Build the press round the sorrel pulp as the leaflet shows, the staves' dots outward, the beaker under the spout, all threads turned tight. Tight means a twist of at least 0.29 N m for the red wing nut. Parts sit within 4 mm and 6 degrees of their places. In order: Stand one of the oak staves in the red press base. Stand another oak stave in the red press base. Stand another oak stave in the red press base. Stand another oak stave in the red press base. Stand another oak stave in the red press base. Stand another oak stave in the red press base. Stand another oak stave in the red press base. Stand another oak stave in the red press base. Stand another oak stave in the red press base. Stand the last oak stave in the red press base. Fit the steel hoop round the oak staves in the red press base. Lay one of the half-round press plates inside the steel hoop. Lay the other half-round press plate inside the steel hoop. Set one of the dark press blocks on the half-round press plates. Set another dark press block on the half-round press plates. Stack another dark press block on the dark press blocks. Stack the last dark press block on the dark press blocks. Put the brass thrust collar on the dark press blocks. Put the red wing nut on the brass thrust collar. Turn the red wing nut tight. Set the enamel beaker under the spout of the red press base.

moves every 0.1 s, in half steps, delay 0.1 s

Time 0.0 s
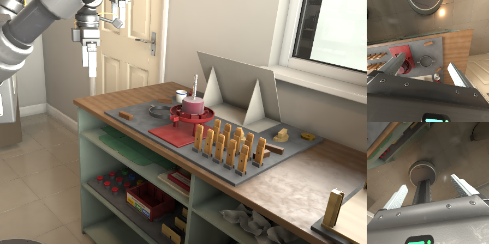C522 R432573511500600500537500407110e447503449 L438550602500600500462500593110e373485610

hold
B500500496
B500500485
B500500469
B500500455
R500500494 L502498492 B500500443
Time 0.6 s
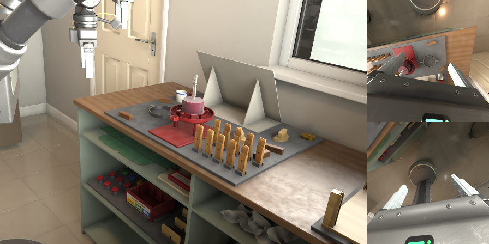C522 R431573504500600500530500405110e441503441 L445550594500600500470500595110e380485607

B500500434
B500500429
B500500427
B500500430
B500500434
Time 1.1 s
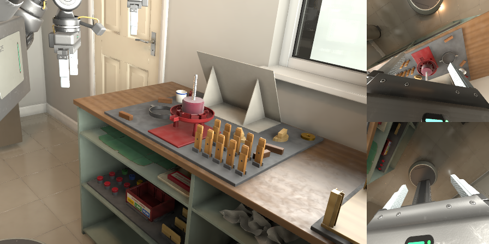C522 R424573479500600500504500400110e417503416 L460550563500600500495500600110e401485592

L500500500 B500500443
R500500500 B500500455
L499500504 B500500468
B500500483
R501500504 L500500506 B503500497
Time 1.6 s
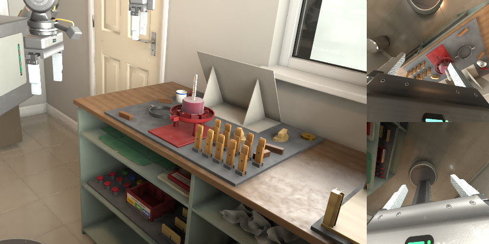C522 R417573466500600500490501401110e402503405 L465550543500600500510500599110e411485582

B512500503
R503500503 B524500505
B535500507
B545500508
B554501510
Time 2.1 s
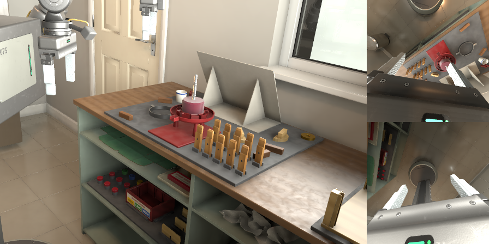C522 R429573466501600500491500400110e411503405 L476550545500600500509500600110e420485582

B561501511
B564501510
B565500509
B566501511
B563501512
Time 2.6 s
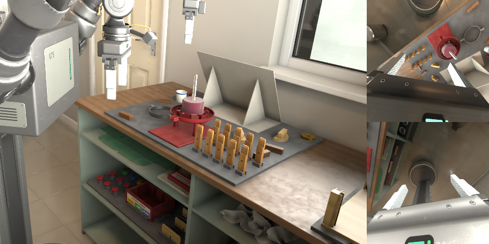C522 R464573467500600500494500400110e447503405 L509550547500600500505500600110e449485582

B556501509
B550500507
B541500506
B530500505
B519500504
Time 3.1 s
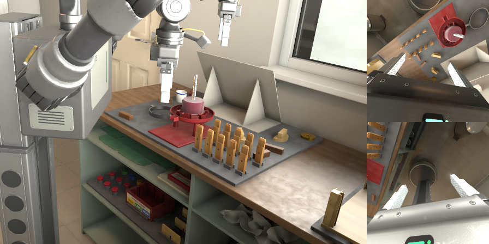C522 R494573469500600500498500400110e480503407 L535551550500600500502500600110e476485584

hold
hold
hold
hold
hold
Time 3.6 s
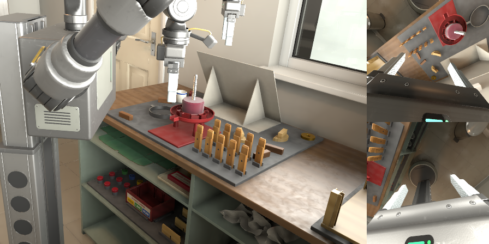C522 R496573469500600500498500400110e486503407 L537550551500600500502500600110e480485584

hold
hold
hold
hold
hold
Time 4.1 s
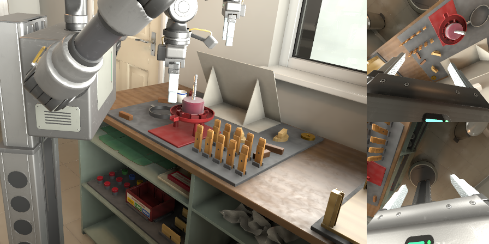C522 R496573469500600500498500400110e486503407 L537550551500600500502500600110e480485584

R498500491500504500500 L501524502500510500460
R495500482500508500500e480494484 L502552507500520500460
R490500472500514500500e462488472 L503586511500530500460
R485498460500522500500e453488461 L502612515500538500460e554550562
R481498446500528500500e439488452 L504628516500544500460
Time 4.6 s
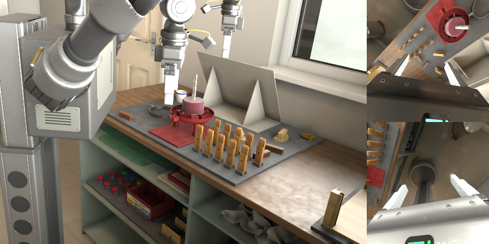C522 R495573464500600500490500400110e481502403 L538564553500600501518499598085e484489591

R482500436500530500500e428488449 L506632514498546499460
R477500430500532500500e423492450 L504630514498546499465
R475498430500534500500e430502448 L500630515500544500500e557574532
R476498432500534500500e444516450 L502628515500542500500e558582528
R480500435499532502500e454524453 L504624514500540500500
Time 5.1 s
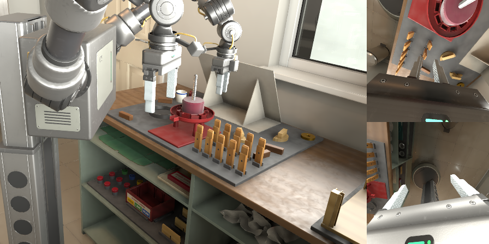C522 R489573447501600501462501408110e463501389 L539600557500600500557500582028e500506602

R481500444499528502500e460522461 L505600512500530500500
R483500451498524499500e461514471 L500570506499518498500
R486498464498518499500e465504483 L498538501499508498500e516530509
R488498478498510499500e476500491 L498518501e510522507
R495498490e489498497 L501506502500500500500e505512504
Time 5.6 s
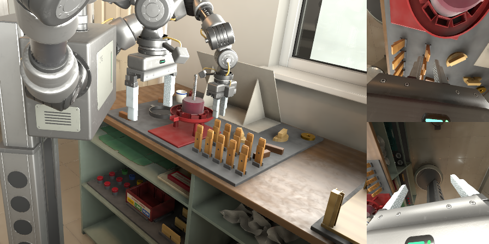C522 R485573434501600501442501418110e452505380 L539620558500600500572500569028e509521605

Re496498501
hold
hold
R500500500500502500500
hold
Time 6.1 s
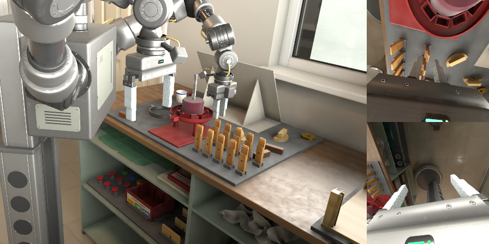C522 R484573433501600500441500419110e450505379 L539620559500600500572500569028e510522606

L498514499
L498538499
L498544499
L499526502
L499508502500500500472
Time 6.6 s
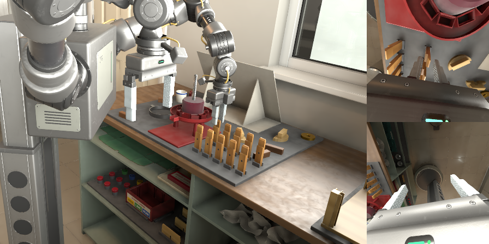C522 R484573433500600500441500419110e450505379 L539627559500600500572500569028e512526605

hold
hold
hold
hold
hold
L500482500
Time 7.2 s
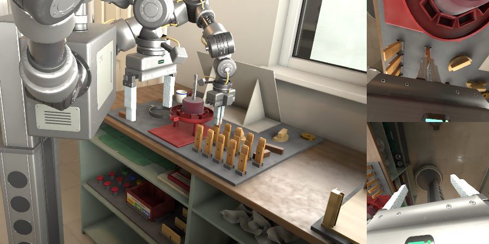C522 R484573433501600500441500419110e450505379 L539627559500600500572500569005e512527606

L500452500
L500418500e470444503
L498386499e458428500
L495370503500506500500e449422502
L491362510500512500500e440420505
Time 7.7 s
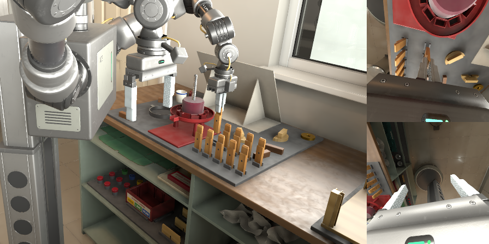C522 R484573433500600500441500419110e450505379 L539608559500600500573500569005e503512607

L477370527500530500500e431426515
L461382547502556501500e420430530
L447398565501576502500e411438544
L438412575501586502500e407448551
L435420579500592500500e403458552
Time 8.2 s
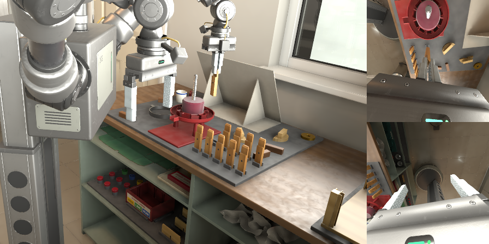C522 R484573433500600500441500419110e450505379 L531578568501600500593500537005e486497613

L434424580502594501500e400462547
L435426579502594501500e401468539
L433428578502594501500e401472531
L439466570501584502500
L454532555501564502500e473530561
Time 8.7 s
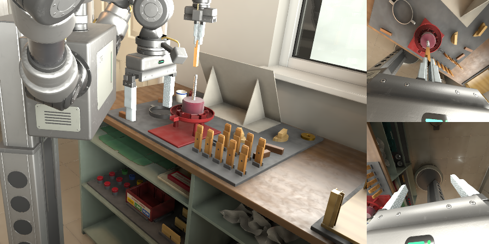C522 R484573433500600500441500419110e450505379 L512556590501600499585499447005e456488628

L475592536502540501500e515558574
L492626519502518501500e548578571
L501634504e564578553
L500636500e559572539
L499618498498500499500e554564529
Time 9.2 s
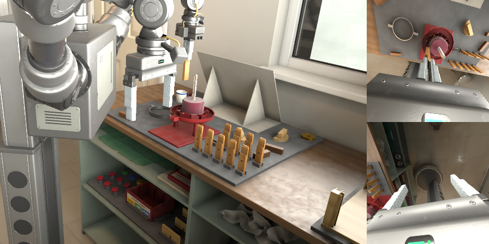C522 R485573434500600500441500419110e450505379 L507581597500600501569501428005e464503641

L499592498e547562525
L500562500
L499536502
L500514500
hold
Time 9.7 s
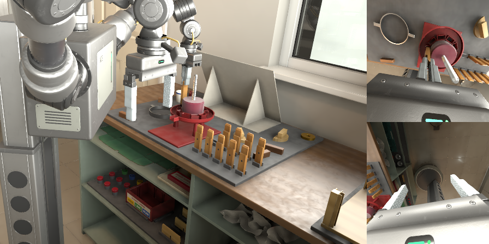C522 R485573433500600500441500419110e450505379 L507603597500600500569500428005e475516647

hold
hold
hold
L500502500
L499506498
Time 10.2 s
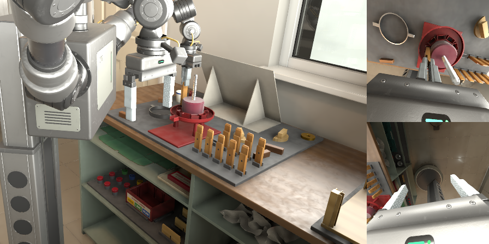C522 R484573433501600500441500419110e450505379 L507603597500600500569500428005e475516646

L499510498
L500510500
L500512500
L500512500
L500512500
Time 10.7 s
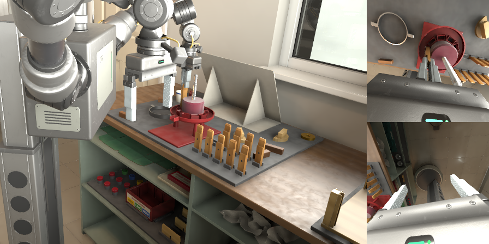C522 R484573433501600500441500419110e450505379 L507606596500600500569500428005e476517646

L500510500
L500512500
L498512499
L498510499
hold
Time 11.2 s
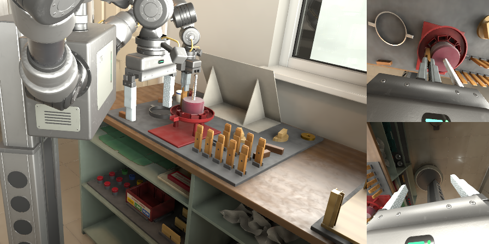C522 R484573433501600500441500419110e450505379 L507609596500600500569500428005e478519647

hold
L500504500
hold
L500500500500500500500
hold
hold
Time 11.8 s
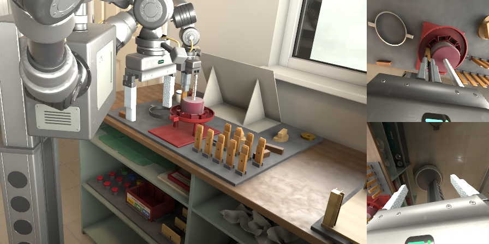C522 R484573433501600500441500419110e450505379 L507609596500600500569500428005e478519646

hold
L500500500500500500510
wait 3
L500492500
L500464500
L500430500
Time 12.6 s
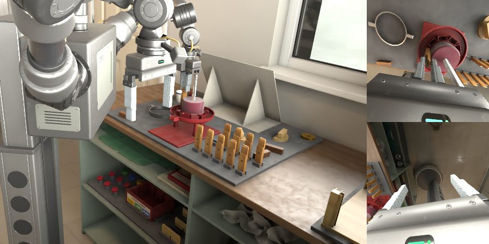C522 R484573433500600500441500419110e450505379 L507608596500600500569500428015e476517646

L500396500
L500384492500494500513e454438480
L506398466500474500500
L517436438502450501500
L526502414501430502500
